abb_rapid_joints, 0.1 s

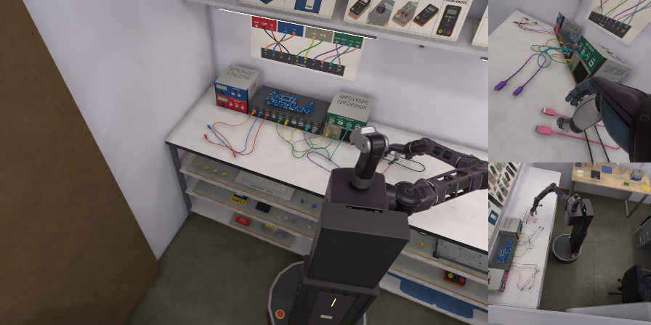R joints 93 66 -116 97 -56 31 151, 490 -221 909, -10 24 -96, 76 64 8, 33, tips 13 18 104, 18 63 105, 4 64 105, -11 62 103, -23 64 92. Torso joints 666. Base. Camera -650 219 2125, 64 14 -76, 17 -98 -3
MoveAbsJ [93.2,65.6,-115.8,96.9,-56.5,31.0,151.1], vmax, fine, tool0;
g_MoveTo 32.9;
Set_thumb [13.0,17.9,104.1];
Set_index [17.6,62.9,105.0];
Set_middle [3.6,63.9,105.1];
Set_ring [-10.8,62.1,102.5];
Set_little [-22.9,63.6,91.7];
Set_torso [665.8];
Set_base [0.0,0.0,0.0];

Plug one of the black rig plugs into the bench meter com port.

MoveAbsJ [89.7,61.8,-113.6,89.1,-48.3,28.1,156.3], vmax, fine, tool0;
g_MoveTo 22.6;
Set_thumb [13.0,22.5,103.6];
Set_index [17.6,59.5,104.9];
Set_middle [3.6,60.6,105.0];
Set_ring [-10.8,61.2,102.5];
Set_little [-22.9,62.9,91.7];
Set_base [-0.1,0.0,0.0];
